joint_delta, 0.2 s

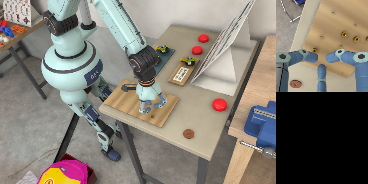R joints 15 36 98 3 40 -101, 487 -133 41, -1 1 -100, 11 99 1, 18, tips 0 -17 133, 15 8 132, -15 8 133. Torso joints 287. Base. Camera 819 -603 744, -44 54 -72, 86 49 -16

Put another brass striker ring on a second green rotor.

R514521482502493473501t500500500i500500500m500500500
